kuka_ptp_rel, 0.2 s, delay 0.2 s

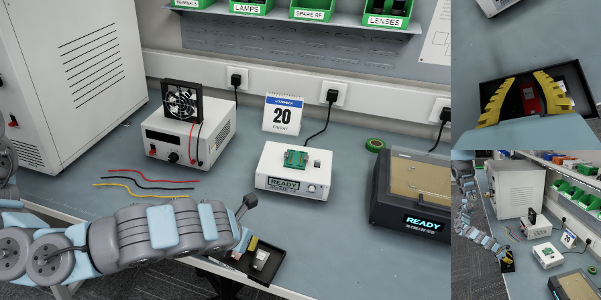R joints -29 5 25 23 -100 27 -51, 600 233 17, 9 61 -78, 99 -14 0, 28. Torso joints 277. Base. Camera 767 -290 672, -31 75 -58, 93 37 0

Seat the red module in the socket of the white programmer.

PTP_REL {A1 0.47, A2 0.12, A3 0.22, A4 0.27, A5 0.43, A6 0.23, A7 0.84}
GRIP(22.6)
